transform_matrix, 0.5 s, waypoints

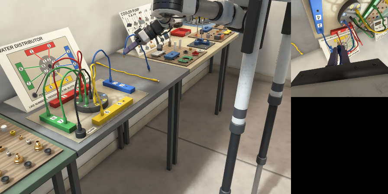R 668 235 210, 49 64 -58, -58 75 34, 12. Base. Camera -303 1047 641, 64 -61 -47, -70 -72 -2
matrix: -0.652 -0.576 0.494 0.668 -0.170 0.745 0.645 0.235 -0.739 0.336 -0.583 0.210; gripper: 0.012
base: 0.000 0.000 0.000

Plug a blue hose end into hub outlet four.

matrix: -0.543 -0.635 0.550 0.668 -0.412 0.772 0.484 0.380 -0.731 0.036 -0.681 0.128; gripper: 0.000
